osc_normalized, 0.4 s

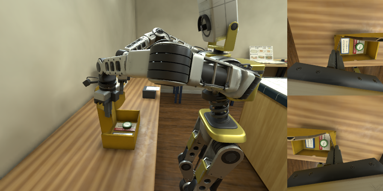R 517 -82 202, 11 4 -99, 29 -96 -1, 2. L 517 168 203, 11 -4 -99, -29 -96 1, 2. Base. Camera 318 681 517, 8 -91 -40, -100 -8 -1

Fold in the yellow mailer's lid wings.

[-0.063, 0.098, -0.021, -0.007, -0.074, -0.498, 1.00, -0.061, -0.098, -0.020, 0.007, -0.067, 0.497, 1.00, 0.000, 0.000, 0.000]
